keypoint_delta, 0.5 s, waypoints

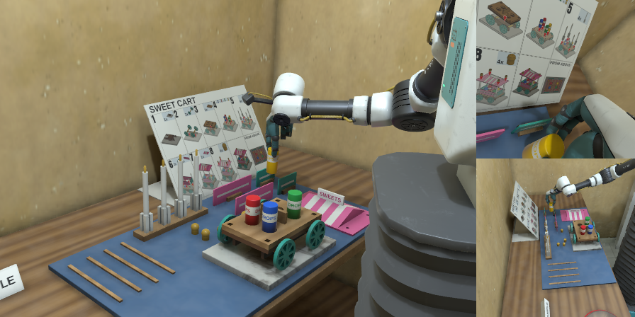R 116 473 1376, 0 100 0, -7 0 100, 25, tips 15 26 124, 24 66 125, 6 66 125, -10 42 56, -22 41 51. Base. Camera 617, 1 34 94, 100 -3 0

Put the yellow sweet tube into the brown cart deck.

R502461312499499512501500484t501511497i499494499m500494498r500500500l500500500 B500500500
